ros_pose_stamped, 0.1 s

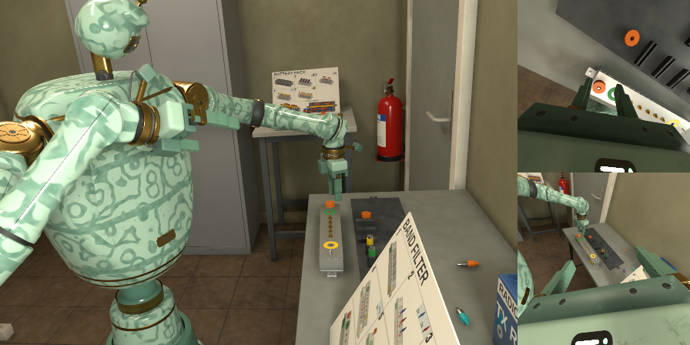R 378 -51 1276, 24 90 -36, 90 -8 42, 110. L 358 505 934, 0 0 -100, 68 -73 0, 40. Camera 879 -628 1469, -54 77 -34, 83 54 -10
right_pose: {position: {x: 0.3776, y: -0.0508, z: 1.2765}, orientation: {x: -0.519, y: -0.640, z: -0.518, w: 0.229}}
right_gripper: {position: 0.1100}
left_pose: {position: {x: 0.3581, y: 0.5049, z: 0.9344}, orientation: {x: -0.930, y: -0.367, z: -0.002, w: 0.000}}
left_gripper: {position: 0.0404}

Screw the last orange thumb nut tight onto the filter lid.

right_pose: {position: {x: 0.3774, y: -0.0507, z: 1.2766}, orientation: {x: -0.519, y: -0.640, z: -0.518, w: 0.229}}
left_pose: {position: {x: 0.3723, y: 0.5101, z: 0.9306}, orientation: {x: -0.847, y: -0.532, z: -0.002, w: -0.004}}
